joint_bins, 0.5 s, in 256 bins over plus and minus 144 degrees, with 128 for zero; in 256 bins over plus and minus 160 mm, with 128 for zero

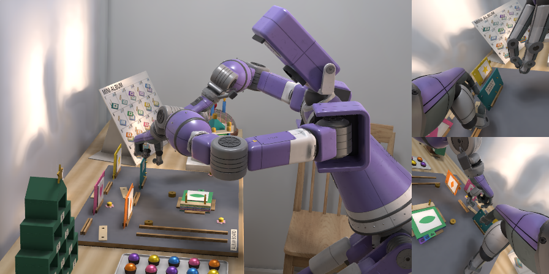R joints 132 54 -85 127 73 -73 52, 481 -104 172, 0 0 -100, 91 42 0, 96, tips 15 -12 123, 23 102 125, 6 107 125, -10 40 66. L joints 115 32 -79 92 73 -54 28, 605 -8 116, 0 -19 -98, -79 60 -11, 16, tips 17 -25 107, 17 -69 108, 6 -43 74, -10 -40 66. Torso joints 329. Base. Camera 365 1854 763, 4 -96 -28, -100 -5 6

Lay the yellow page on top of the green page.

128 128 128 128 128 128 128 255 128 128 128 128 128 128 128 128 128 128 128 128 131 108 129 99 122 125 151 42 128 128 128 128 128 128 128 128 128 128 128 128 128 128 128 128
